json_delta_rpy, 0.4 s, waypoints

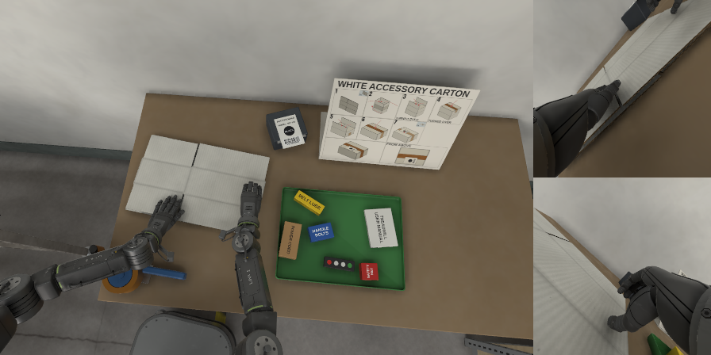R 704 -182 36, 56 9 -82, 81 14 57, 39, tips 11 14 104, 18 65 106, 3 66 105, -10 66 102, -23 68 92. L 557 51 -5, 12 5 -99, -99 3 -11, 25, tips 47 -88 62, 22 -121 81, 4 -130 84, -15 -122 82, -34 -103 71. Base. Camera 431 -308 1066, 31 7 -95, 22 -98 0

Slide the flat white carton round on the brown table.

{"right": {"position": {"x": -0.3, "y": -0.7, "z": -2.7}, "rotation": {"roll": -0.1, "pitch": 0.0, "yaw": 0.0}, "grip": 0.64, "thumb": {"thumb_x": -2.6, "thumb_y": -11.9, "thumb_z": -0.1}, "index": {"index_x": 0.0, "index_y": 0.2, "index_z": 0.0}, "middle": {"middle_x": 0.0, "middle_y": -0.5, "middle_z": 0.3}, "ring": {"ring_x": 0.0, "ring_y": -0.3, "ring_z": 0.0}, "little": {"little_x": 0.1, "little_y": 0.5, "little_z": 0.0}}, "left": {"position": {"x": -0.3, "y": -0.4, "z": -4.4}, "rotation": {"roll": 0.0, "pitch": 0.3, "yaw": 0.0}, "grip": 0.30, "thumb": {"thumb_x": 0.0, "thumb_y": -0.2, "thumb_z": 0.0}, "index": {"index_x": -0.2, "index_y": 0.3, "index_z": -0.3}, "middle": {"middle_x": 0.0, "middle_y": 1.6, "middle_z": 2.2}, "ring": {"ring_x": 0.1, "ring_y": 0.1, "ring_z": 0.1}}, "base": {"forward": 0.0, "left": 0.2, "turn_left": 0.0}}
